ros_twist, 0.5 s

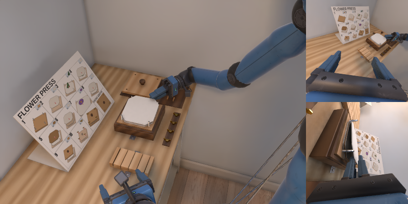R 559 -333 890, 64 75 -16, 1 20 98, 12. L 472 206 1073, 61 -61 -50, -71 -70 0, 94. Base. Camera 265 556 1757, 23 -68 -69, -95 -31 0

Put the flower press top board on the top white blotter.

right_twist: {linear: {x: 0.012, y: -0.076, z: 0.082}, angular: {x: -0.01, y: 0.56, z: -0.32}}
right_gripper: {position: 0.052}
left_twist: {linear: {x: 0.000, y: 0.000, z: 0.000}, angular: {x: 0.00, y: 0.00, z: 0.00}}
left_gripper: {position: 0.094}
cmd_vel: {linear: {x: 0.000, y: 0.000}, angular: {z: 0.000}}
